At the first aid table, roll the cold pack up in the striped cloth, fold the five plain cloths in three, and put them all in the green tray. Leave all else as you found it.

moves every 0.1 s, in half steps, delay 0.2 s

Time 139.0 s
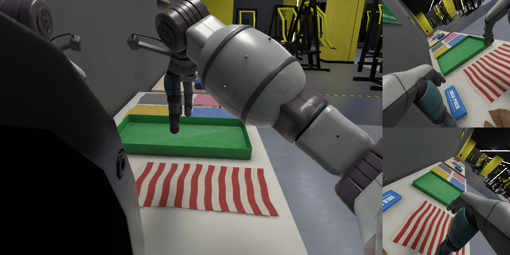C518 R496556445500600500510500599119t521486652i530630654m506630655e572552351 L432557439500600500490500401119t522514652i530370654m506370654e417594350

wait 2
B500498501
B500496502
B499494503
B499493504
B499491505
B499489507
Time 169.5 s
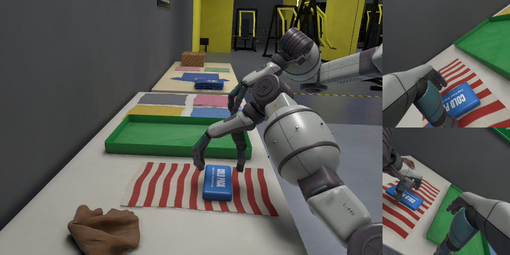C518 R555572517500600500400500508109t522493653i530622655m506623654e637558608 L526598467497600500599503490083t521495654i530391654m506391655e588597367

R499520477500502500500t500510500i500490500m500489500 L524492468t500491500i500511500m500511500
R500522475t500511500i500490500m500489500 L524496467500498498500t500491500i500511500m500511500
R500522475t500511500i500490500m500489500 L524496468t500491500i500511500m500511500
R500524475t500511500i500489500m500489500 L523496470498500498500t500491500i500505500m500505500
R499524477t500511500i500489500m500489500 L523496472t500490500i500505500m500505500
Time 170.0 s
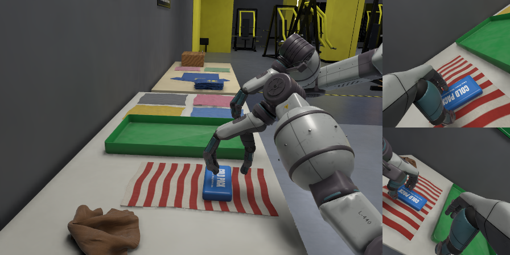C518 R555578510500600500400500508072t522512653i530604655m506604654e633564604 L532597458498600500600502491049t521479654i530411655m506410655e591597359

R497524477t500510500i500489500m500489500 L523498472500500498500t500498499m500502499
R497524477500502500500t500509500i500489500m500489500 L521500472t501490498i500510499m500507499
R500524475t500509500i500494500m500495500 L521500472500500498500t500499500i500501500m500502500
R499524477t500507500i500494500m500495500 L520500474498500498500t500497500i500501500
R499526477t500501499i500496499m500498499 L522500476499500496500t499501501i500496501
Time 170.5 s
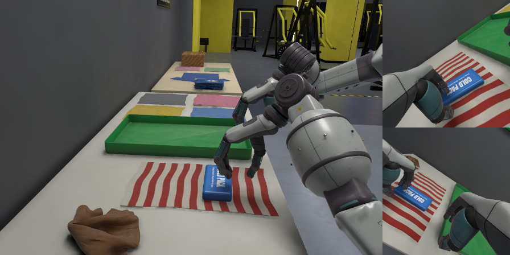C518 R555584504500600500400500509043t521526653i530589655m506589655e630569599 L538596451499600501600501491034t522470653i530417654m506415654e596597352

R497528477t501509498i500489498m500494499 L519500478i500498500m500499500
R497528477t500501500i500499500m500499500 L519500478e513496472
R497528479t500504500i500498500m500499500 L519504478
R497528479t499498501i500505501m500501501 L519508480
R499530479 L519512480
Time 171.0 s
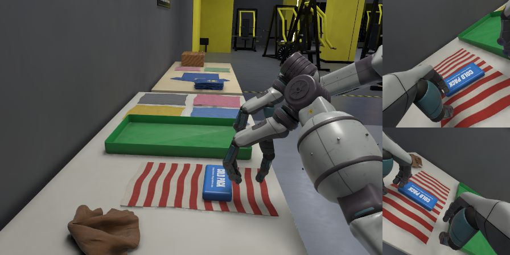C518 R554591499500600500400500509033t522531653i530583654m506586654e627575595 L543597445500600500600500491036t521471653i530414654m506414654e599597346

R499530479e495514487 L517514479
R499530479 L517516481
R499530479 L517520481
R499532479 L516522483
R498530481 L514520485
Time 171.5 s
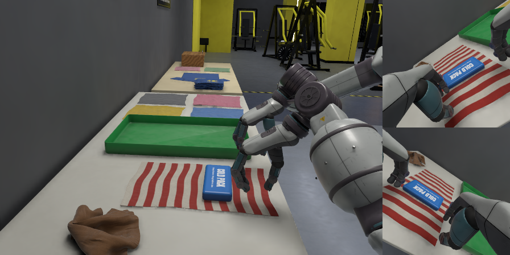C518 R553598494500600500400500509036t521530653i530586655m506586655e626580591 L547600440500600500600500491036t521471653i530414654m506414654e606598340

R497526485 L513520487
R498518489 L509514490
R500514492 L505510495
hold
hold
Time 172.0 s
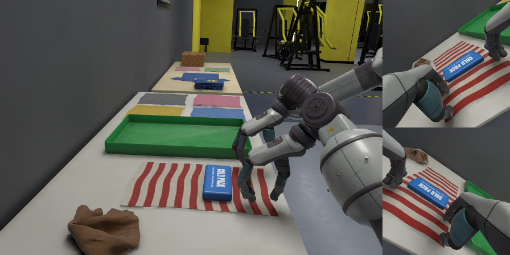C518 R553605490500600500400500509036t521530653i530586655m506586655e626583588 L550605437500600500600500491036t521471653i530414654m506414654e611599336

L500500498
hold
R500502500 L500502500
R500508500 L498508502
R500518500 L496518501
